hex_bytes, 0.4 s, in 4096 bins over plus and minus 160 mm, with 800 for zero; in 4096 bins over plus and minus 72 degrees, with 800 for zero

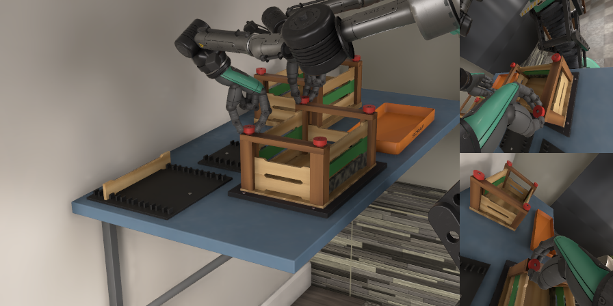R 159 512 1750, 0 100 0, 71 0 70, 18, tips 16 31 124, 23 63 124, 6 64 124, -10 40 64, -21 39 57. L 24 512 1540, 1 100 1, -98 1 -22, 19, tips 15 -30 124, 24 -64 124, 7 -64 124, -10 -40 63, -21 -39 57. Base. Camera 667, -1 35 94, 100 3 0

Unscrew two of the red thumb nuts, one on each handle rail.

80380680A7FD7FB3B0F7280582F7EA7FA7EA7FB7F77DD7EF8027FD7C78088017E37FE8048077F57FD3A7F7C8047EE7FB7FF8207F57F78177F48028037C98087FF7E2800800800
